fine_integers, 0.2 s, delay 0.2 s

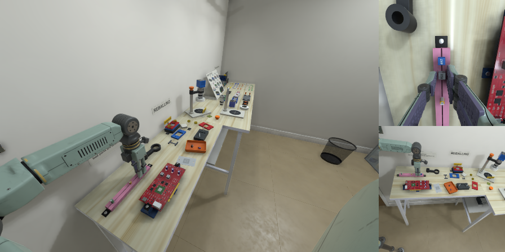R 698 -76 35, 0 0 -100, -85 -52 0, 19. Base. Camera 232 -49 521, 72 -46 -52, -54 -84 0
69790,-7580,3542,-27424,15311,35,1943,0,0,0

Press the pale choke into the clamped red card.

69790,-7580,3542,-27465,15234,31,47,0,2,0
